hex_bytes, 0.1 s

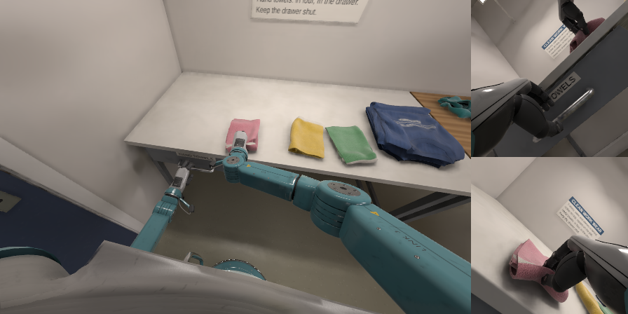R 23 506 470, 13 81 58, 17 -59 79, 2, tips 9 31 124, 21 46 124, 3 51 128. L -207 628 406, 14 65 75, -12 76 -64, 36, tips 15 -21 124, 21 -72 125, 4 -72 125. Base. Head 12 52. Camera 1366, 0 79 61, 100 0 0

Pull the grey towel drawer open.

800800800800800800FFF8008008008008008008008008007FB7FA864800800800A0E800800800800800800800800800800800800800800
